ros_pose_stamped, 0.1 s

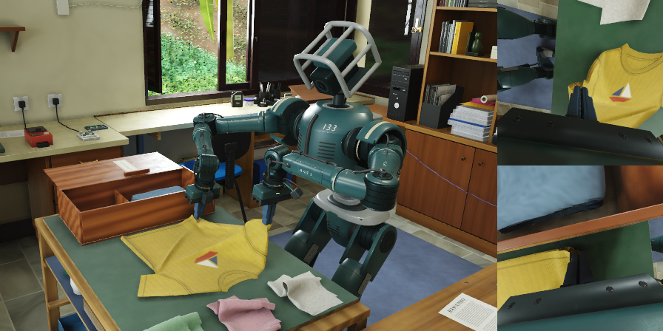R 441 -217 45, 2 -27 -96, -100 0 -2, 2. L 388 98 137, 0 -17 -99, 100 0 0, 2. Base. Camera 1235 1148 764, -56 -76 -32, -81 58 3
right_pose: {position: {x: 0.4406, y: -0.2171, z: 0.0448}, orientation: {x: 0.698, y: -0.703, z: 0.102, w: 0.090}}
right_gripper: {position: 0.0023}
left_pose: {position: {x: 0.3883, y: 0.0985, z: 0.1374}, orientation: {x: 0.706, y: 0.703, z: -0.060, w: 0.060}}
left_gripper: {position: 0.0020}
base: {forward: 0.0000, left: 0.0000, turn_left: 0.000}

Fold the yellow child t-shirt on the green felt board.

right_pose: {position: {x: 0.4397, y: -0.2170, z: 0.0438}, orientation: {x: 0.699, y: -0.702, z: 0.098, w: 0.092}}
right_gripper: {position: 0.0015}
left_pose: {position: {x: 0.3875, y: 0.0984, z: 0.1371}, orientation: {x: 0.705, y: 0.704, z: -0.060, w: 0.060}}
left_gripper: {position: 0.0023}
base: {forward: 0.0002, left: 0.0000, turn_left: 0.000}
